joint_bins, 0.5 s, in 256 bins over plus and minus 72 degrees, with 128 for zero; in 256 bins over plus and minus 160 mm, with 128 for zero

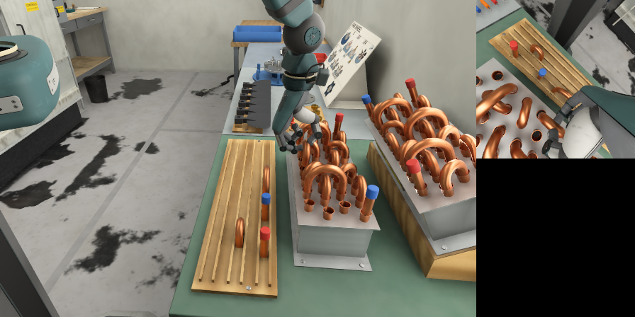R joints 12 53 92 35 -159, 594 -139 129, 50 -33 -80, -67 44 -60, 2, tips 18 34 106, 19 58 108, 7 45 63. Torso joints 847. Base. Camera 194 -584 468, 39 75 -53, 89 -46 -1

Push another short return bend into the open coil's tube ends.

128 130 127 126 131 0 128 128 128 128 128 128 128 128 128 128 128 128 128
